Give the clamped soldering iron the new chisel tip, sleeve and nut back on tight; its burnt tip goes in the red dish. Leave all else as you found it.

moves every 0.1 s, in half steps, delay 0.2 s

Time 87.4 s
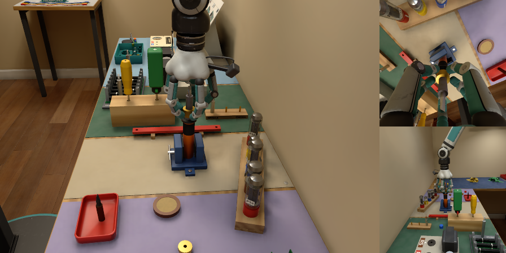C533 R501590407500600500401500487033t500475647i524494646m514520646r485519646l477491645e438448412

R498498500500446500500i500499500l499501501
R498498500500418500500
R498498500500400498500
R498498500500394498500
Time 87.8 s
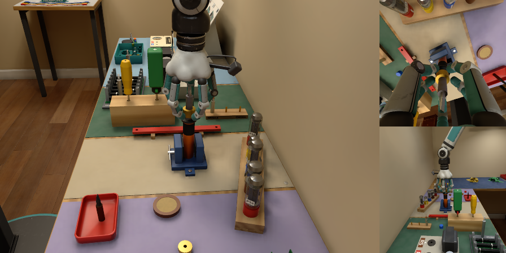C533 R501590407500600500405500468035t500474647i525493646m515521647r485520646l476492647e438448412

R498498500500392500500
R496498499500390500500
R498498500500390500500
R498498498500390500500
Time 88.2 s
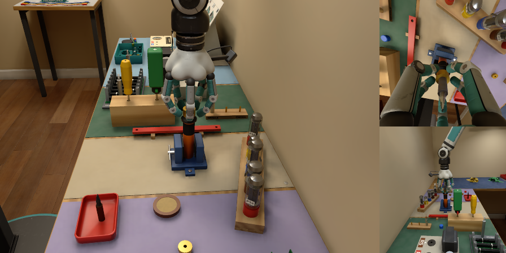C533 R501590407500600500462500408035t500474647i524492646m515521647r485520646l476492647e438448412

R498500500500390500500
R498498500500392500500
R498498500500392500500
R498498498500390500500
